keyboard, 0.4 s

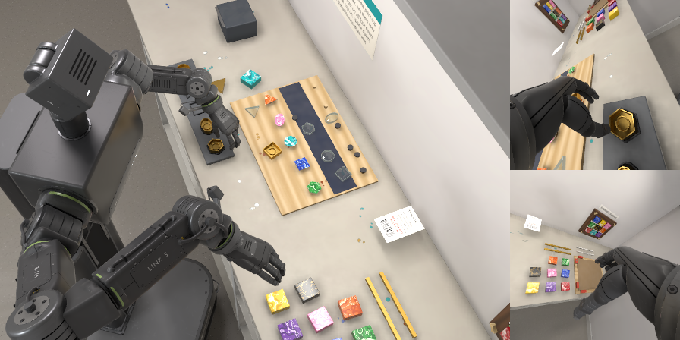R -17 1081 453, 0 100 0, 97 0 -24, 81, tips 13 -10 103, 18 89 104, 3 90 105, -11 90 102, -24 88 86. L -113 1472 1013, 0 100 -2, -76 1 65, 49, tips 13 -9 104, 19 -70 106, 6 -71 105, -8 -34 55, -18 -32 50. Base. Camera 1531, -1 85 52, 100 2 0

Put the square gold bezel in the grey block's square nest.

R> d1 w1 L> d89 f2 s7 i1 e6
